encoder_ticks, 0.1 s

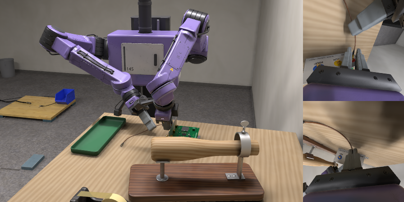R joints 111 20 59 114 34 31 -148, 480 101 29, 43 63 -64, -88 16 -44, 2. L joints 127 1 17 74 24 -106 135, 489 164 47, -53 5 -85, -84 8 53, 15. Torso joints 621. Camera 1478 274 511, -92 -16 -35, -17 99 -1
3310,2277,2714,3345,2435,2406,368,2,3493,2055,2237,2884,2323,846,3579,15,621

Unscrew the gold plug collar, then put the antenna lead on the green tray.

3311,2278,2714,3346,2435,2406,368,3,3457,2048,2236,2836,2367,769,3612,6,621
